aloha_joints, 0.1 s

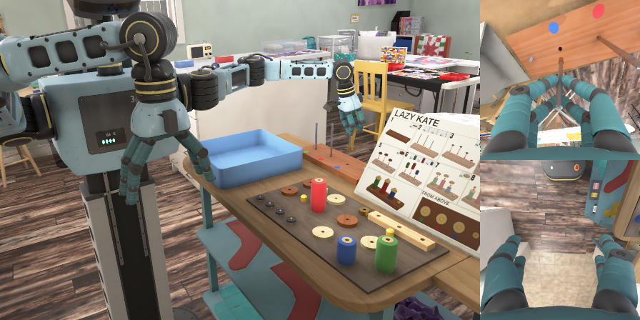R joints 120 13 -101 68 118 -97 -36, 508 -43 1154, 0 0 -100, 0 100 0, 112, tips 19 -66 131, 19 66 131, -19 66 131, -19 -66 131. L joints 85 122 -89 71 89 -73 -73, 143 793 979, 10 24 -97, -92 39 0, 2, tips 19 9 130, 19 -9 130, -19 -6 130, -19 4 130. Torso joints 704. Base. Camera 1049 -229 1408, -80 48 -37, 53 85 -5
[1.488, 2.127, -1.552, 1.234, 1.558, -1.282, -1.279, 0.02, 0.019, 0.009, 0.130, 0.019, -0.009, 0.130, -0.019, -0.006, 0.130, -0.019, 0.004, 0.130, 2.093, 0.233, -1.770, 1.190, 2.068, -1.697, -0.634, 1.00, 0.019, -0.066, 0.131, 0.019, 0.066, 0.131, -0.019, 0.066, 0.131, -0.019, -0.066, 0.131, 0.704, 0.000, 0.000, 0.000]

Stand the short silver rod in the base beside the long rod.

[1.523, 2.119, -1.690, 1.233, 1.572, -1.171, -1.270, 0.00, 0.019, -0.004, 0.124, 0.019, 0.011, 0.119, -0.019, 0.013, 0.119, -0.019, -0.017, 0.118, 2.093, 0.234, -1.770, 1.192, 2.068, -1.697, -0.633, 1.00, 0.019, -0.066, 0.131, 0.019, 0.066, 0.131, -0.019, 0.066, 0.131, -0.019, -0.066, 0.131, 0.704, 0.000, 0.000, 0.000]
